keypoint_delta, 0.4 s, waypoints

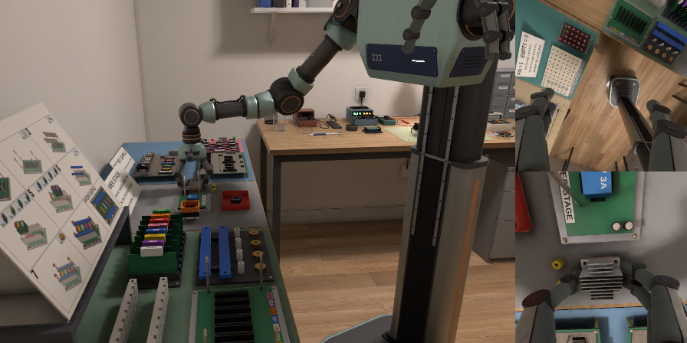R -212 504 1315, 0 100 0, -100 0 -10, 47, tips 0 -32 146, 12 32 147, -12 32 147. L 271 31 626, 0 100 0, -48 0 88, 126, tips 0 75 145, 12 -74 147, -12 -74 147. Base. Camera 526, 0 33 94, 100 0 0

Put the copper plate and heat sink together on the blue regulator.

R500453500483501498516501501t500516496i500488498m500488498 L500500500 B499499500
